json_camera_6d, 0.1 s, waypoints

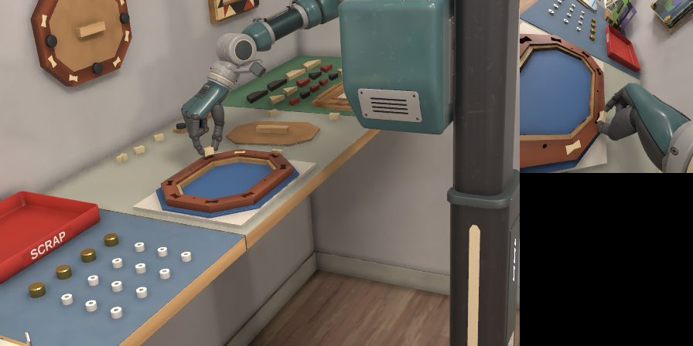R -115 -57 1561, 5 93 36, -79 26 -56, 10, tips 15 28 124, 15 63 125, 6 45 63, -10 42 56, -22 42 51. Base. Camera 577, -9 -92 -38
{"arm": {"position": [-0.115, -0.057, 1.561], "rotation": [0.611, 0.253, -0.750, -0.790, 0.259, -0.556], "gripper": 0.010, "thumb": [0.015, 0.028, 0.124], "index": [0.015, 0.063, 0.125], "middle": [0.006, 0.045, 0.063], "ring": [-0.010, 0.042, 0.056], "little": [-0.022, 0.042, 0.051]}, "base": [0.000, 0.000, 0.000]}

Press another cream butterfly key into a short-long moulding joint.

{"arm": {"position": [-0.114, -0.053, 1.562], "rotation": [0.607, 0.255, -0.753, -0.793, 0.257, -0.552], "gripper": 0.000, "thumb": [0.016, 0.038, 0.121], "index": [0.016, 0.055, 0.123], "middle": [0.006, 0.045, 0.063], "ring": [-0.010, 0.041, 0.057], "little": [-0.021, 0.041, 0.052]}, "base": [0.000, 0.000, 0.000]}
